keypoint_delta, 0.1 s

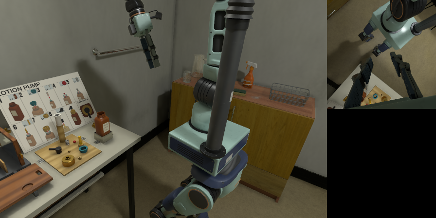R -33 206 833, 35 91 -20, 35 -33 -88, 51. Camera 622, 2 45 89, 100 -4 0

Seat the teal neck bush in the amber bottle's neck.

R493501502501500500500500499
